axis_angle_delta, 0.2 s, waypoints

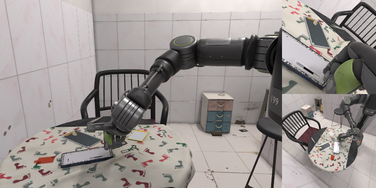R 548 -158 41, 19 -8 -98, 32 -94 13, 0, tips 23 46 77, 21 54 110, 6 50 71, -12 46 64, -27 43 58. Camera 399 429 383, 6 -96 -26, -100 -6 -1

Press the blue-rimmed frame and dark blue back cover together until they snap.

position: -0.3 0.0 -1.1; rotation: -0.69 0.57 -0.44 0.9; thumb: 0.1 0.1 0.0; index: 0.0 -0.1 0.0; middle: 0.0 0.0 0.0; ring: 0.0 0.0 0.0; little: 0.0 0.0 0.0
